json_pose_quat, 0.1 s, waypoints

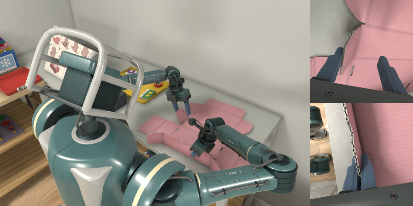R 428 -91 40, 1 36 -93, 100 8 4, 3. L 601 93 62, 2 -33 -94, 7 -94 33, 57. Base. Camera -253 -480 882, 60 53 -60, 65 -76 -2
{"right": {"position": [0.428, -0.091, 0.040], "rotation": [0.120, -0.665, -0.724, -0.135], "gripper": 0.003}, "left": {"position": [0.601, 0.093, 0.062], "rotation": [0.168, 0.985, 0.038, 0.004], "gripper": 0.057}, "base": [0.000, 0.000, 0.000]}

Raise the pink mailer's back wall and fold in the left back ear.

{"right": {"position": [0.427, -0.092, 0.038], "rotation": [0.120, -0.664, -0.726, -0.132], "gripper": 0.000}, "left": {"position": [0.603, 0.076, 0.069], "rotation": [0.107, 0.993, 0.038, 0.002], "gripper": 0.056}}
